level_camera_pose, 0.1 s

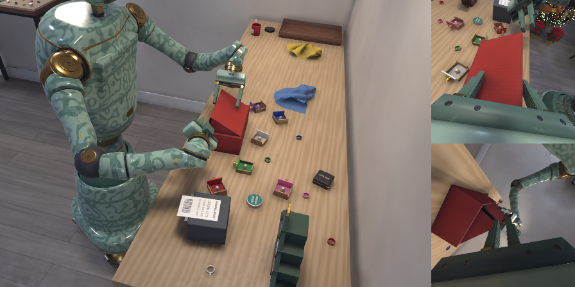R -9 711 959, 9 16 98, -71 -68 17, 14. L 73 733 1124, -18 63 -75, -97 0 23, 78. Base. Camera 854, 3 64 77, 100 -4 0
R498678490509516598429432517014 L518683531482563425403500523078 B500500500

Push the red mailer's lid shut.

L518684531482563424403500523086
